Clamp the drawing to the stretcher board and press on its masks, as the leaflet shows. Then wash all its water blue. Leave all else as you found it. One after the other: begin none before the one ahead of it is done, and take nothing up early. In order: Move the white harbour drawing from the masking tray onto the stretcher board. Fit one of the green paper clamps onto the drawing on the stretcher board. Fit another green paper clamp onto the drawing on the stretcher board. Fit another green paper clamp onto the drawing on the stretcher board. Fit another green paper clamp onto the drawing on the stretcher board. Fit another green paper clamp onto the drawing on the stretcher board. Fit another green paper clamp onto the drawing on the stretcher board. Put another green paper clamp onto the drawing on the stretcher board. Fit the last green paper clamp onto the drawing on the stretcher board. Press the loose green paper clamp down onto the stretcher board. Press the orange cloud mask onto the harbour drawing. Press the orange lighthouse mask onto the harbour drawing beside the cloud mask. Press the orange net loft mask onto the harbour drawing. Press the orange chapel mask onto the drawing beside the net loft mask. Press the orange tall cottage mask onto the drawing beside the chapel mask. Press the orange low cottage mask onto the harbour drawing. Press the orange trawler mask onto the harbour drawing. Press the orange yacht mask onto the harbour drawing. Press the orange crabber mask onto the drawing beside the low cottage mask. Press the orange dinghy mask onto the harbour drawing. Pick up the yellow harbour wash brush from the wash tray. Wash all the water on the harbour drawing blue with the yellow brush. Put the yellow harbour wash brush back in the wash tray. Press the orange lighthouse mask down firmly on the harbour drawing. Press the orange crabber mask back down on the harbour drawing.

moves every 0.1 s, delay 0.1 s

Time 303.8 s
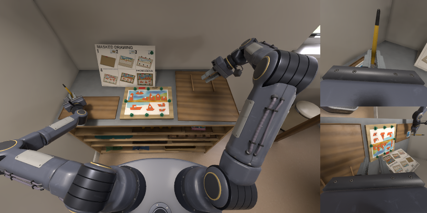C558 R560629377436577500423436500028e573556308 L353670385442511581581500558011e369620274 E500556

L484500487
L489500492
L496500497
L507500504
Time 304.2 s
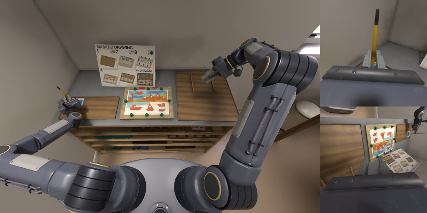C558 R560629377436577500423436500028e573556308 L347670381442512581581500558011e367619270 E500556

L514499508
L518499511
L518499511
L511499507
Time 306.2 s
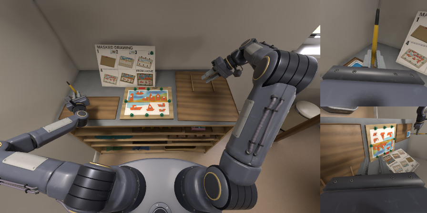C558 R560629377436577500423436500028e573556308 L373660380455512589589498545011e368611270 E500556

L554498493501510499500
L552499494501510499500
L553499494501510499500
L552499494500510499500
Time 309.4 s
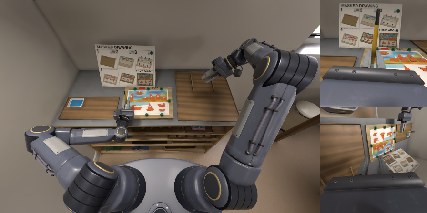C558 R560629377436577500423436500028e573556308 L448667369498509600600507501011e379632295 E500556

L493502499500500499500
L489501499499500493500
L487500499499500489500
L491497500500500492500
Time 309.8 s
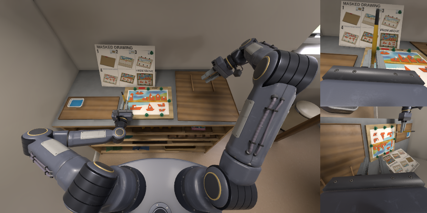C558 R560629377436577500423436500028e573556308 L445667369499509600600498501011e376632290 E500556

L496494501
L499494496500500498500
L500498490500500498500
L499503490
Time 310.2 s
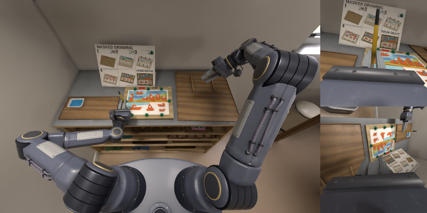C558 R560629377436577500423436500028e573556308 L443666368499509600600494501011e375630288 E500556

L501506494
L503504497
L506501499
L511501499
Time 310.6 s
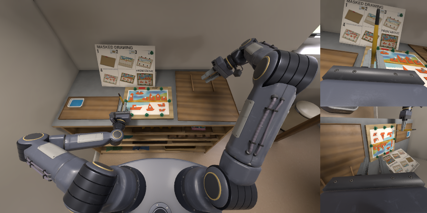C558 R560629377436577500423436500028e573556308 L444667366499509600600494501011e375633288 E500556

L516501499
L519501499
L519501500
L518501499e511509515
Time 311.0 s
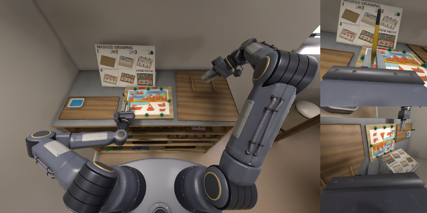C558 R560629377436577500423436500028e573556308 L451667366499509600600494501011e379637293 E500556

L518501499
L518501499
L518501500
L518501500
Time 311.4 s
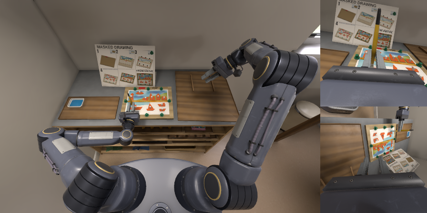C558 R560629377436577500423436500028e573556308 L458667366499509600600494502011e384641298 E500556

L518501499
L518501499
L519501499
L518501499
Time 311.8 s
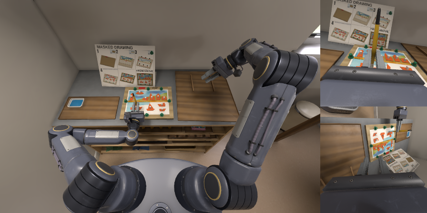C558 R560629377436577500423436500028e573556308 L464667367499509600600494502011e388645302 E500556

L517501499
L518501499
L518501499
L517501499499501505500
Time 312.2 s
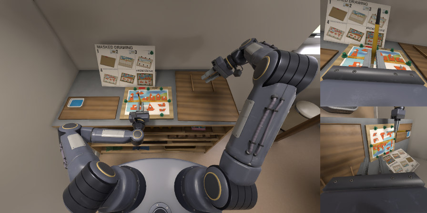C558 R560629377436577500423436500028e573556308 L471668367499509600600494502011e394649306 E500556

L514500500499501511500
L508497501500500509500
L503494502
L499494505500500501500
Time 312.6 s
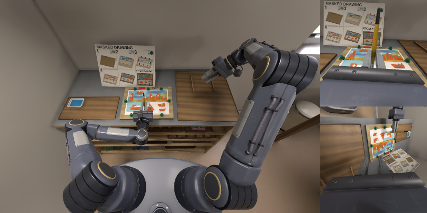C558 R560629377436577500423436500028e573556308 L476667367498509600600505501011e399649311 E500556

L498497508500500502500
L498502505500500502500
L499506500
L497505498
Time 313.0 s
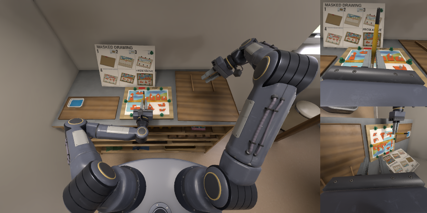C558 R560629377436577500423436500028e573556307 L475667369498510600600507501011e399647312 E500556

L493501498
L488501499
L486501499500500499500e488491494
L485501499500500494500
